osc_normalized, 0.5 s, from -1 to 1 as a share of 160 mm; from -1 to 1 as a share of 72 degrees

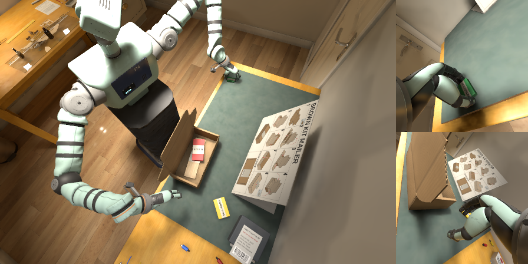R 555 -238 969, 7 12 -99, 52 84 14, 50, tips 13 8 104, 18 70 105, 3 71 105. L 322 448 864, 0 0 -100, -87 -50 0, 40, tips 13 -11 104, 17 -64 105, 3 -64 105. Base. Camera 726 -180 1734, -33 26 -91, 73 68 -7

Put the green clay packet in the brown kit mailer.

[0.000, 0.000, 0.000, -0.002, 0.000, 0.000, -0.25, 0.000, 0.000, 0.000, 0.000, 0.000, 0.000, 0.000, 0.000, 0.000, 0.013, -0.023, 0.145, 0.000, 0.000, -0.003, 0.37, 0.000, 0.000, 0.000, 0.000, 0.000, 0.000, 0.000, 0.000, 0.000, 0.000, 0.000, 0.000]
